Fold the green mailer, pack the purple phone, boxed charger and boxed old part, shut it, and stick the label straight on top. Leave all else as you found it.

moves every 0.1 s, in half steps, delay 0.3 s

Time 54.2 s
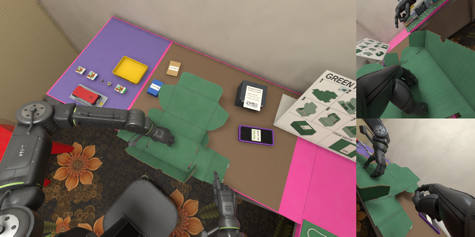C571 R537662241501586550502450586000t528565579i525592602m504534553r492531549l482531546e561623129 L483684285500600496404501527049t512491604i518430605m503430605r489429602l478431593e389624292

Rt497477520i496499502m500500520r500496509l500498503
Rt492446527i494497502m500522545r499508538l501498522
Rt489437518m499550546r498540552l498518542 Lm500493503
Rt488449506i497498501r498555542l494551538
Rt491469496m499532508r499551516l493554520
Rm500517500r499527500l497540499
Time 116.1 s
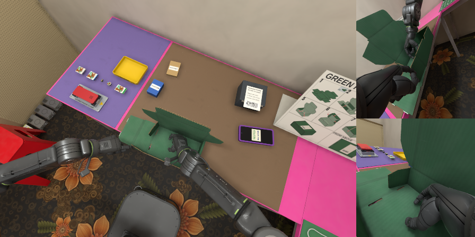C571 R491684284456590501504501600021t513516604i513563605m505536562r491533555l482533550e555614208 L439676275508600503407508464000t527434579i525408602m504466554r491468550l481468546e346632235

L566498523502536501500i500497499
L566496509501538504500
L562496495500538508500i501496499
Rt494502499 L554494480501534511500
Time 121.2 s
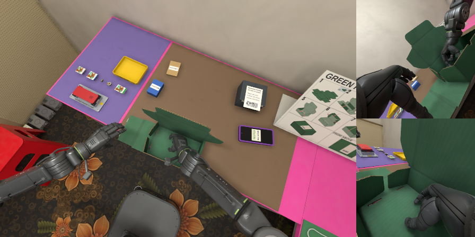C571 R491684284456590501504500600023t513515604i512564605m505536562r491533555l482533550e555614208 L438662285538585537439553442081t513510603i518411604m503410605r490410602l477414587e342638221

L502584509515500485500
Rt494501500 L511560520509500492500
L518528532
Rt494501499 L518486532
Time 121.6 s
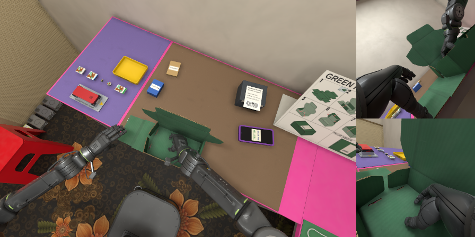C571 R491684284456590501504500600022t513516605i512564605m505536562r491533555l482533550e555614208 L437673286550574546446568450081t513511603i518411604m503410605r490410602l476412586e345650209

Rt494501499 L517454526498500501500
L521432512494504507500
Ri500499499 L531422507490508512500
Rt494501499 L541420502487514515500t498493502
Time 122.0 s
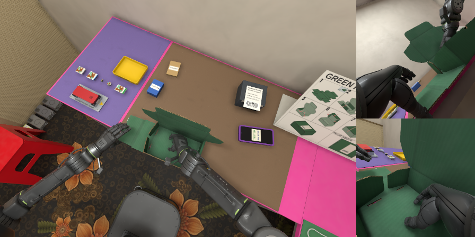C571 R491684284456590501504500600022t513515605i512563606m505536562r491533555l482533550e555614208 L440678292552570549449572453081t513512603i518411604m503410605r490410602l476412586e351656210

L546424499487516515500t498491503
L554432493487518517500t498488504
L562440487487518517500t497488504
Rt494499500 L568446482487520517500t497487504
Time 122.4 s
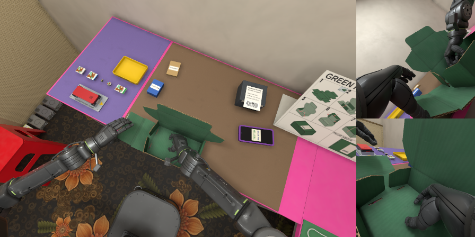C571 R491684284456590502504500600021t513516604i512564605m505536562r491533555l482533550e555614208 L446665292549577541441564451081t514518600i518411604m503410605r490410602l476412586e348647222

L572454481489520518500t497487504
Ri501497500 L578464477492518514500t497487504
Rt494496500 L583474474495516511500t496487504
L585482473495514509500t496487503
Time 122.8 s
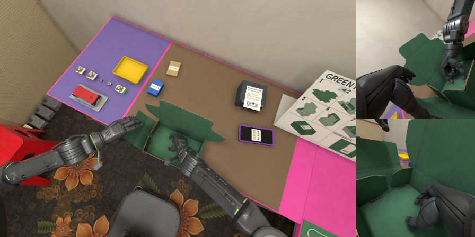C571 R491684284456590502504500600020t513518604i512565605m505536562r491533555l482533550e555614208 L457654289545585529429553453081t514514602i518411604m503410605r490410602l476412586e351637237

Rt493494501i500496501 L585490473495514509500t498491502
Rt493494501 L581504471496512507500t500497501
Rt492493501i499496501 L575520472496510507500t501500500
L563528477496508505500t502501500
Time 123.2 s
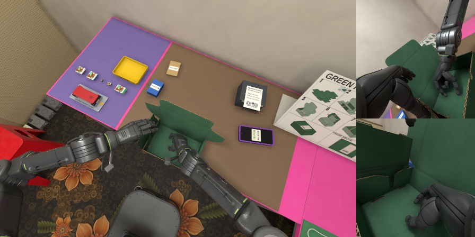C571 R491684284456590502504500600019t514519604i513564605m505536562r491533555l482533550e555615208 L469650285541588522422547458081t510504605i518411604m503410605r490410602l476412586e363639247

Rt492492500 L549526483t504501500
Ri500497499 L516510494499500502500t506501500
Rt493491499 L484494506t506501500
L453478520500494500500t506501500
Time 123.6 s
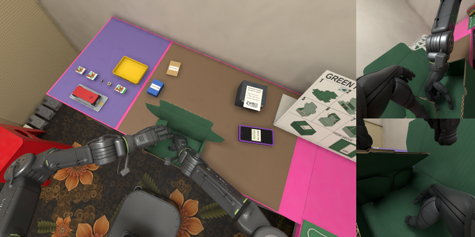C571 R491684284456590503504499600019t514518605i513563606m505536562r491533555l482533550e555615208 L484653280537591517417541463081t508506604i518411604m503410605r490410602l476412586e376644252

Rt492490500 L432472528501492498500t505502500
Rt492490500 L417482534501488498500t504503499
L408498536501488498500
L405502533501486496500t501502499
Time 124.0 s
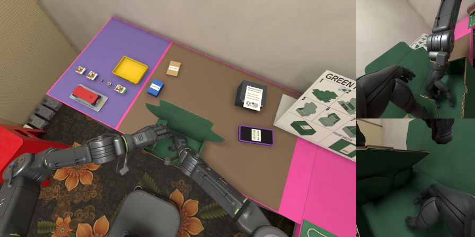C571 R491684284456590503504499600020t514517604i513563605m505536562r491533555l482533550e555615208 L480652282537591518417541461081t513507604i518411604m503410605r490410602l476412586e375644252

Rt492490500i499497499 L400500527504488495500t501502499e410446457
Ri499497500 L399496519504488495500t498501500e411434454
Rt492489501 L399500512503488497500
L399514502503486497500t497500500
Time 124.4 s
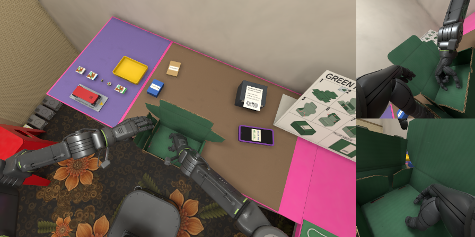C571 R491684284456590502504499600020t514517604i513563605m505536562r491533555l482533550e555615207 L463651289537590521422543455081t515510603i518411604m503410605r490410602l476412586e361637247

L404526493503486497500
L420530489502488499500
Rt492488500 L441526489500490500500
L467516492
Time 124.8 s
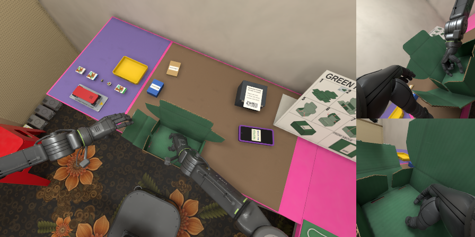C571 R491684284456590502504499600020t513517604i512563605m505536562r491533555l482533550e555615208 L446651291538589526426546450081t513511603i518411604m503410605r490410602l476412586e345624237

Rt493487499 L487508494
hold
Rt493486499
Rt493488500
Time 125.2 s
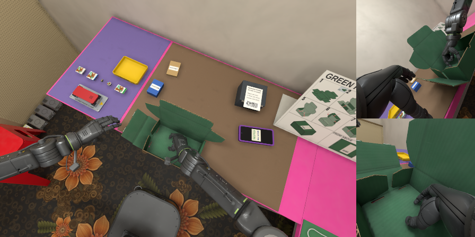C571 R491684284456590502504500600020t513518604i512563606m505536562r491533555l482533550e555614208 L434656290537588529431547446081t512511603i518411604m503410605r490410602l476412586e337612230

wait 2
Rt494490500i500497499
hold
Rt494491500
hold
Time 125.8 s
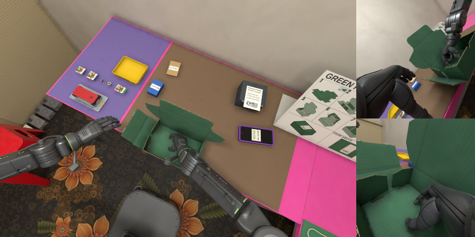C571 R491684284456590502504500600023t513515604i512563605m505536562r491533555l482533550e555615208 L434657289537588529430547445081t512511603i518411604m503410605r490410602l476412586e337612230

Ri499500501 L501500496
Rt493491501
hold
Ri500501500
Rt494491500i500501500
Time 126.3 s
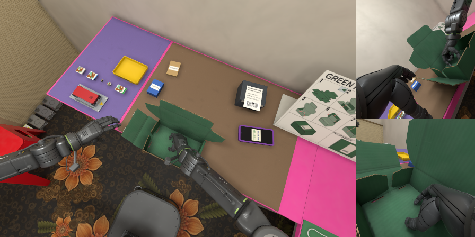C571 R491684284456590501504500600021t513515604i513561605m505536562r491533555l482533550e555614208 L434657289537588529430547445081t512511603i518411604m503410605r490410602l476412586e337612230

Ri500502500
hold
hold
hold
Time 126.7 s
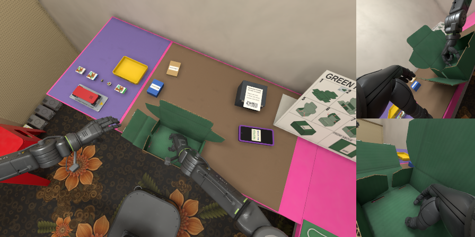C571 R491684284456590501504500600020t513516604i513562605m505536562r491533555l482533550e555614208 L434657289537588529430547445081t512511603i518411604m503410605r490410602l476412586e337612230

Ri500503500
hold
Rt494490500
Ri499503500
hold
hold
Ri499503501
hold
hold
Ri499504501
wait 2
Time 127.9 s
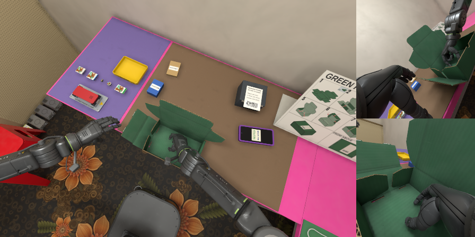C571 R491684284456590501504500600021t513516604i513562605m505536562r491533555l482533550e555614208 L434657289537588529430547445081t512511603i518411604m503410605r490410602l476412586e337612230

Ri500505500
hold
Ri499506500
hold
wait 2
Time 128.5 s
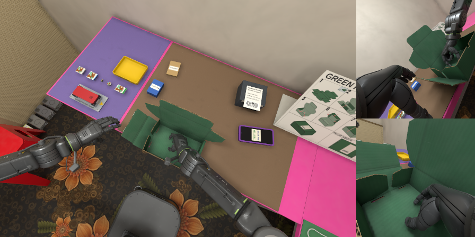C571 R491684284456590502504500600021t513516604i513563605m505536562r491533555l482533550e555615208 L434657289537588529430547445081t512511603i518411604m503410605r490410602l476412586e337612230

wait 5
Rt494490501
hold
hold
hold
hold
Rt494489500
Ri500502500
Ri500501500 Lt500496501i500502501m500501500r500501500l500501500
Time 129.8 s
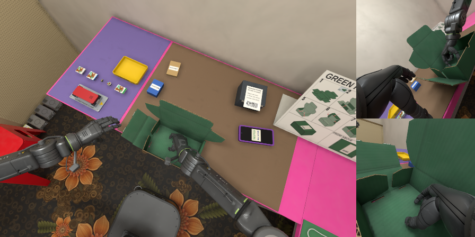C571 R491684284456590501504500600022t513516605i512565605m505536562r491533555l482533550e555614208 L434657289537588529430547445081t512511603i518411604m503410605r490410602l476412586e337612230

Rt494488499 L502506509500508500500t500488501i500511501m500507500r500506500l500505503
Ri499500500 L503516524502518501500t500483501i500516501m500512500r500511500l500508504
L507524533502524499500t500485501m500512500r500511500
L507524540503526497500t500494500i500505500m500512500r500511500l501507503
Ri500500501 L507524540503526497500t500495500i500505500m500505500r500509500l501508502e523522529
L510526536506530495500m500505500r500504500l500507502
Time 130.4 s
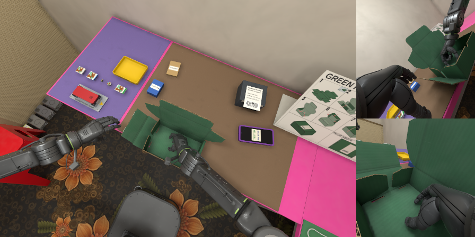C571 R491684284456590502504500600023t513516604i512565605m505536562r491533555l482533550e555614208 L434658291538589527428546449069t512501604i518422605m503417605r490416603l476416588e338613231

L514530529508536494500t500497500i500502500m500501500r500503500
Rt494492500 L516532517510540488500t500499500i500501500r500501500
L516532509511540484500m500502500r500502500
Rt494493501i500499500 L521528500510536486500
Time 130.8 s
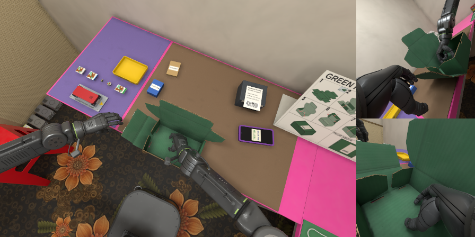C571 R491684284456590502504499600024t513514604i512564606m505536562r491533555l482533550e555615208 L435663298543588521421548462051t512492604i518429605m504427605r490428602l477427592e342618236

L527522493512530489500
Rt494494501 L539508486510524495500
Rt494494500 L549496481507518498500
L557486477508516502500
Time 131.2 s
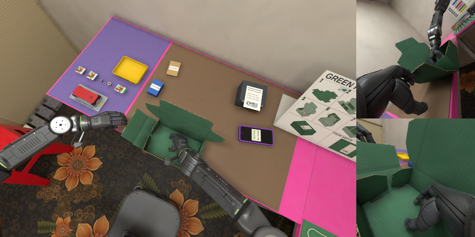C571 R491684284456590502504499600024t513513604i513564606m505536562r491533555l482533550e555615207 L439669300555582514419557486048t512491604i518430605m504429605r490429602l477428592e349633237

Ri500498499 L559482475508514502500e524500524
Rt494494499 L561480476508514502500
Rt494495500 L561480478508514502500
L559482477508516502500
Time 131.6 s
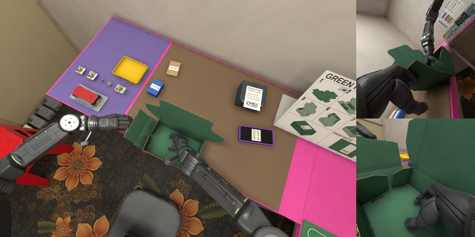C571 R491684284456590501504500600024t513514605i513564606m505536562r491533555l482533550e555614208 L447669297559580511419559500048t512491604i518430605m503430605r490430602l477428592e354638240

L559486477510520503500i500499500
Rt494495500 L560492480512526503500
L562498480513530504500
Ri499499500 L557514483515534506500
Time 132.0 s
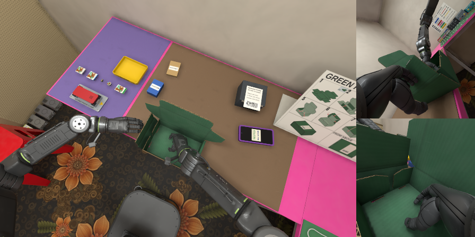C571 R491684284456590501504501600023t513515604i513563605m505536562r491533555l482533550e555614208 L458665293558581510419557511048t512491604i517431605m503430605r490430602l477428592e359638244

L549530487517536513500i501496500
Rt494496500 L538536490517528521500i501495501e553494534
L528534491518516532500
L516528494518506539500
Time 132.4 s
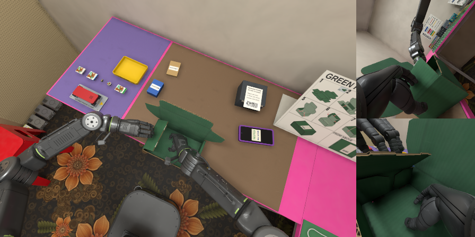C571 R491684284456590501504501600022t513515604i513563605m505536562r491533555l482533550e555614208 L467665290558581506420554527047t512491604i517433605m503430605r490430602l477428592e369641250

Ri500500501 L510524495517500540500
L507524498516496538500
Rt495497501 L501526502517492536500i501501500
L498526506514492529500i501502500
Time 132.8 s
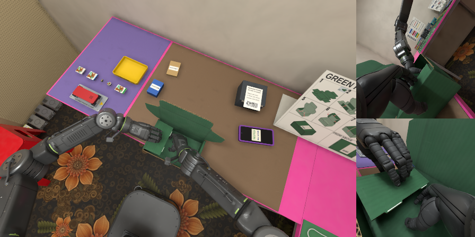C571 R491684284456590501504500600022t513515604i512563605m505536562r491533555l482533550e555614208 L473671288546588507419539544049t512491604i518428606m503430605r490430602l477428592e376639255

Rt495497500 L496524507512492522500i500503499
L494524507506496514500
L491522504i500503500
L493516504i500503500
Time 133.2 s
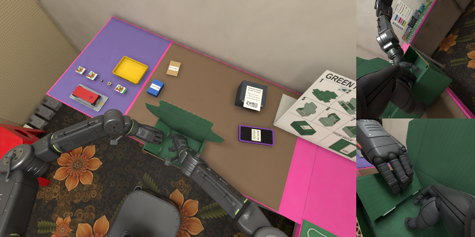C571 R491684284456590502504500600022t513515605i513563606m505536562r491533555l482533550e555614208 L473676288522596518411512545050t512491604i518427606m503430605r490430602l477428592e379635259

L496510501
Rt494498500 Li500503500
Ri499501499 Li500503500
hold
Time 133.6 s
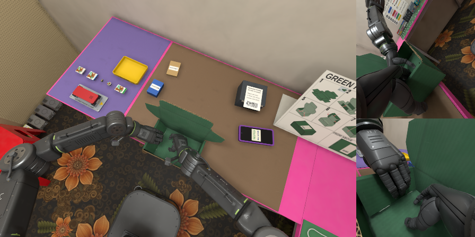C571 R491684284456590502504500600022t513515604i513562606m505536562r491533555l482533550e555614208 L472680289516597521410505543049t512491604i518429605m503430605r490430602l477428592e380635259

Lt500498500m500502500r500501500l500501500
Lt500495500i500501500m500505500r500505500l500504500
Ri500501500 L498500501
Lt500495500m500499500r500505500l500503500
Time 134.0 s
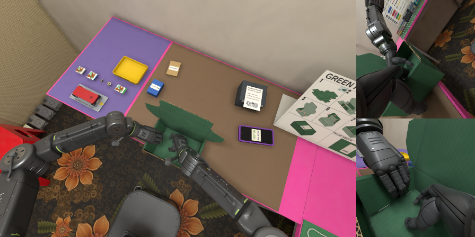C571 R491684284456590502504500600022t513515604i513563605m505536562r491533555l482533550e555614208 L472680289516597521410505543048t512491604i518430605m503430605r490430602l477428592e380635259

Ri500501501 L497500503t500496500m500499500r500505500l500503500
Rt494498500 Lt500496500r500501500l500504500
L497500503t500497500
Lt500497500l500504500
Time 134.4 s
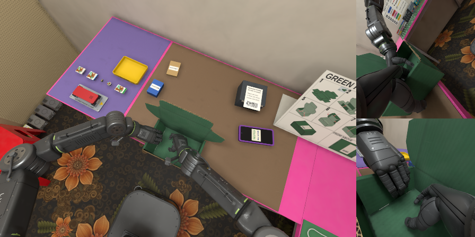C571 R491684284456590501504500600022t513515604i513563605m505536562r491533555l482533550e555614208 L472680289516597521410505543043t513487604i518430605m503432605r490434603l477432592e379635259

L496502501t500497500l500504500
L496502501t500497500l500504500
Lt500505500i500505500m500504499r500500499l500495500
L498500501i500506500m500505499l500495500
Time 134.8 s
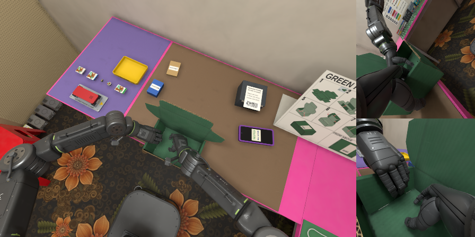C571 R491684284456590502504500600022t513515604i513563605m505536562r491533555l482533550e555614208 L471680290516597521410505543040t513482604i518430605m503430605r490434603l476436592e379635259

L498500501t500499500i500502501m500501500r500501499l501501500
Rt494499500 L497500503i499500500m500499500l501503499
Li500499500
Ri499501500 L498500501t500496500l500504500
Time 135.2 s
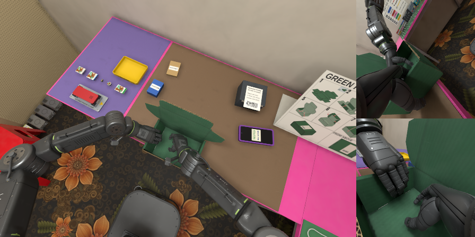C571 R491684284456590502504500600022t513515604i513563605m505536562r491533555l482533550e555614208 L471681290516597521410505543040t513484604i518431605m503432605r490434602l476435592e379635259

Lt500497500r500500501l500505500
Lt500497500l500502500
Lt500497500l500499500
Lt500497500l500499500
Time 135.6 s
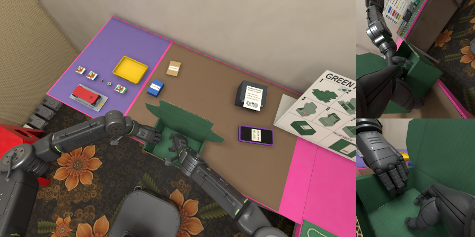C571 R491684284456590502504500600022t513515604i513563605m505536562r491533555l482533550e555614208 L471681290516597521410505543038t513480604i518430605m503431605r490434602l477438591e379635259

Lt500497500
hold
Lt500498500
Lt499498500
Rt494500501 Lt499497500
hold
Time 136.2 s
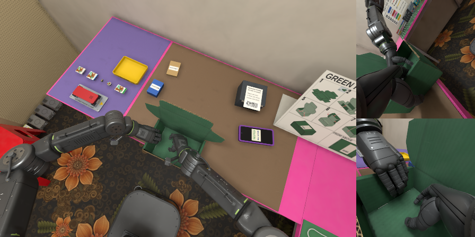C571 R491684284456590502504500600022t513515604i512563605m505536562r491533555l482533550e555614208 L471680290516597521410505543031t513474604i518429605m503431605r490433603l477438592e379635259

Rt494500500 Lt500497500
Lt500497500
Lt500497500
Rt494499500i500501501 Lt500497500
Lt500497500
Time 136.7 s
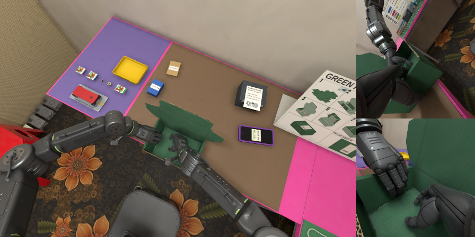C571 R491684284456590501504500600021t513516605i512564605m505536562r491533555l482533550e555614208 L471680290516597521410505543029t512471604i518429605m503431605r490433603l477438592e379635259

Lt500497500
Lt501493497i499505500m500502500r500502499l500496500
Lt502483492i499511499m500506499r500503499
Lt504473485i499517497m500509498r500505499
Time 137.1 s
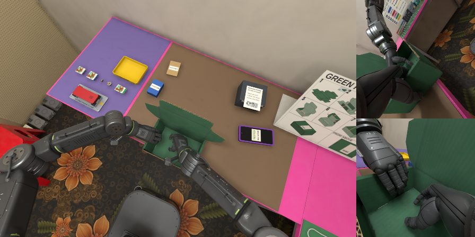C571 R491684284456590502504500600022t513516605i512563606m505536562r491533555l482533550e555614208 L471680290516597521410505543026t513469605i518429605m503431605r490433603l477438592e379635259

Rt494499499i500502500 L500500500
L500500500i500516498m500508499r500505500l500501500
L498500499501500498500i500515498
hold
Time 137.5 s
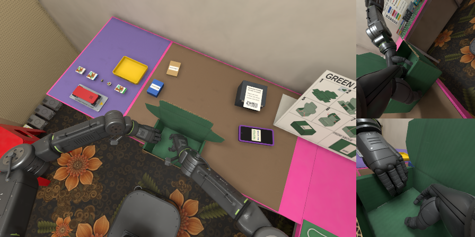C571 R491684284456590502504500600022t513515605i512563606m505536562r491533555l482533550e555614208 L470681290515597521410505543020t513465603i517433605m503433605r490435602l477434592e379635259

L498500501499500498500r500505499l500502500
Rt493500500i500503500 Lt503476487l500501500
L498498501
L496498501499500498500
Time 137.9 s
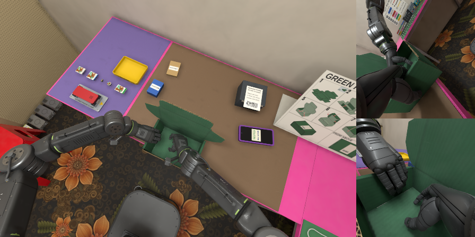C571 R491684284456590502504499600022t513515604i513563605m505536562r491533555l482533550e555615207 L470681290517596521410506544019t513465603i518433605m503434605r489435602l477435592e378635259

L495498503
L495496503499500498500
hold
L495496503499500498500
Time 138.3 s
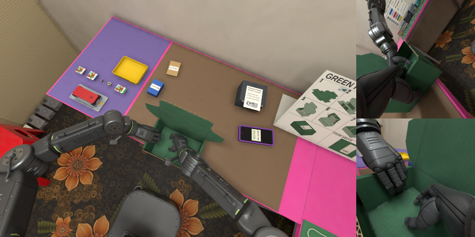C571 R491684284456590502504500600022t514515604i513563605m505536562r491533555l482533550e555614207 L470681290518596520410507544019t513465603i518433605m503433605r489435602l477436592e378635258

L496494501t502478488i500516497m500508497l500501500
hold
L498494501501500498500
Lt503480489m500507498r501506499l500501500
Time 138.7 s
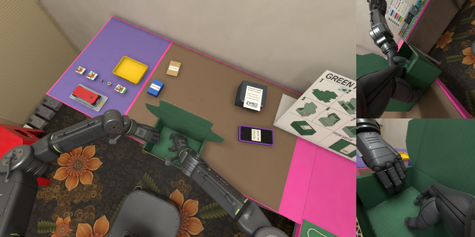C571 R491684284456590502504500600022t514515604i513563605m505536562r491533555l482533550e555614208 L470681291519596519411509544016t513462602i518434605m503434605r489435602l477436592e378635258

hold
hold
Ri499502501 Lt502480489m500506499r500505499l500501500
Li499512497
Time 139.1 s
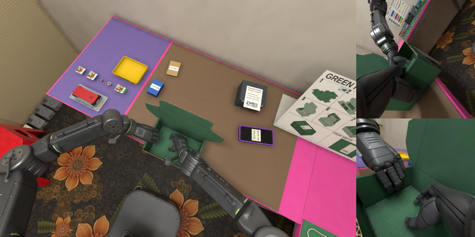C571 R491684284456590502504500600022t514515604i513563605m505536562r491533555l482533550e555614208 L469681291520596519411510544011t513461602i518437605m503437604r490437602l477437592e377635258

Ll500501500
Rt493500500 Lm500506499r500505499l500501500
Lt502480490i500511498
Ri500503500 Ll500501500
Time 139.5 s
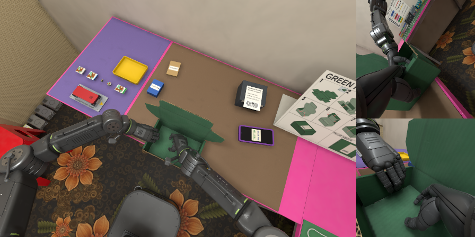C571 R491684284456590502504500600022t513515605i512563605m505536562r491533555l482533550e555614208 L469681291520596519411510544009t513460602i518439605m503438604r490439602l477438592e377635258

Lt502480490i500510498r500504499l500501500
Ri500503500 Lt501485493i499507498r500503500
Rt493500499i500503500 Lt500496498i500502500m500501500r500501500
L503498497500500500500t500501500i500499500m500499500r500499500l500499500
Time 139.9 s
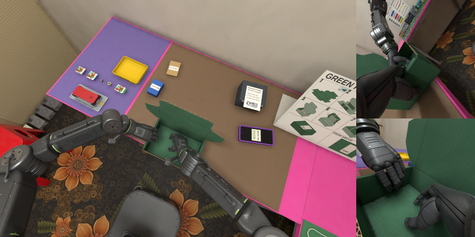C571 R491684284456590502504500600022t513515605i512563605m505536562r491533555l482533550e555614207 L469681291520596519411510544005t513459602i518442604m503441604r490441601l477439592e377635258

L502502499501500502500t500501499i500498500m500498500r500498500l500498500
Rt493500500 L501506498t500501499i500498500m500497500r500497500l500496500
L501508498501498504500t500501499i500497500m500497500r500497500l500496500
L502508499501498504500i500499500m500499500l500498500
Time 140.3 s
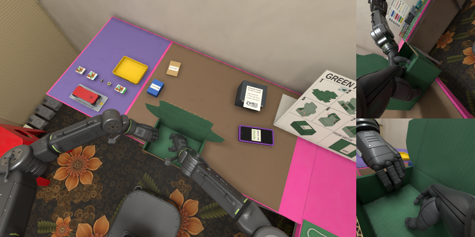C571 R491684284456590502504500600022t513515604i512563605m505536562r491533555l482533550e555614208 L469680291520596519411510544008t513462603i518441605m503441604r490441602l477439592e377635258

Rt493500500i500502501 Li500501500m500501500r500501500l500501500
Li500503500m500503500r500503500l500503500
Li500504500m500504500r500504500l500504500
Lt500507502i500501501m500501501r500502500l499502500
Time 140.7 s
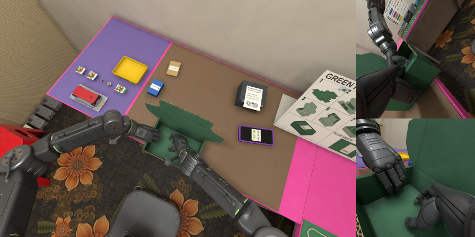C571 R491684284456590502504500600022t513516604i513564605m505536562r491533555l482533550e555614208 L470681291517596520410507544012t513463603i518439605m503438604r490438602l478435592e378635258

Li500503501m500503501r500504500l499504500
L500502500i500504501m500503501r500504500l499505500
Li500506500m500504501l500505500
Li500501499m500505500r500499500l500505500
